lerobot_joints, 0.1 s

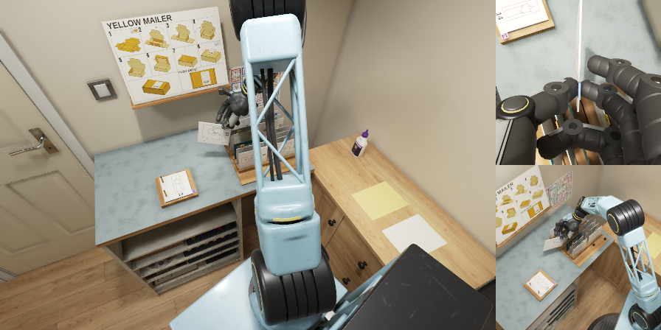R joints 27 34 -12 104 51 52 -35, 687 -281 244, 36 38 -85, 78 -63 5, 0, tips 0 -10 175, 30 19 178, 0 10 175, -30 -25 119. Torso joints 618. Camera 0 155 906, 51 -41 -76, -63 -78 0
{"j1.pos": 27.5, "j2.pos": 34.0, "j3.pos": -11.6, "j4.pos": 104.2, "j5.pos": 51.5, "j6.pos": 51.7, "j7.pos": -35.3, "grip.pos": 0, "thumb_x.pos": 0.0, "thumb_y.pos": -10.4, "thumb_z.pos": 174.9, "index_x.pos": 30.3, "index_y.pos": 18.7, "index_z.pos": 178.2, "middle_x.pos": 0.0, "middle_y.pos": 9.6, "middle_z.pos": 175.5, "ring_x.pos": -30.3, "ring_y.pos": -25.1, "ring_z.pos": 119.0, "t1.pos": 618.1}

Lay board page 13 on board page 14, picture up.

{"j1.pos": 27.8, "j2.pos": 32.8, "j3.pos": -9.7, "j4.pos": 108.3, "j5.pos": 60.8, "j6.pos": 52.2, "j7.pos": -34.1, "grip.pos": 0, "thumb_x.pos": 0.0, "thumb_y.pos": 1.9, "thumb_z.pos": 169.6, "index_x.pos": 30.3, "index_y.pos": 18.4, "index_z.pos": 178.1, "middle_x.pos": 0.0, "middle_y.pos": -9.0, "middle_z.pos": 165.5, "ring_x.pos": -30.3, "ring_y.pos": -25.4, "ring_z.pos": 119.5, "t1.pos": 617.6}
